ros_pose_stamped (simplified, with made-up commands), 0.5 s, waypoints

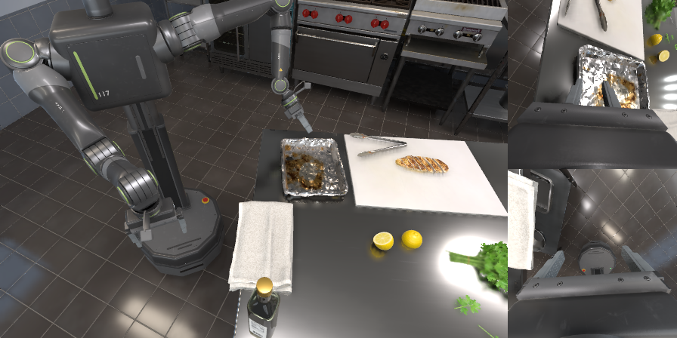R 600 9 146, 0 0 -100, 0 -100 0, 110. L 282 632 92, 58 40 -71, 80 -41 43, 36. Camera 1060 115 834, -64 23 -73, 35 94 -1
right_pose: {position: {x: 0.6000, y: 0.0088, z: 0.1459}, orientation: {x: 1.000, y: 0.000, z: -0.001, w: 0.001}}
right_gripper: {position: 0.1100}
left_pose: {position: {x: 0.2815, y: 0.6321, z: 0.0916}, orientation: {x: 0.748, y: 0.542, z: 0.383, w: 0.009}}
left_gripper: {position: 0.0365}

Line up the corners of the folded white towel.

right_pose: {position: {x: 0.6007, y: 0.0085, z: 0.1463}, orientation: {x: 1.000, y: 0.000, z: -0.001, w: 0.001}}
left_pose: {position: {x: 0.3814, y: 0.5738, z: 0.0984}, orientation: {x: 0.789, y: 0.530, z: 0.306, w: 0.048}}
left_gripper: {position: 0.0765}
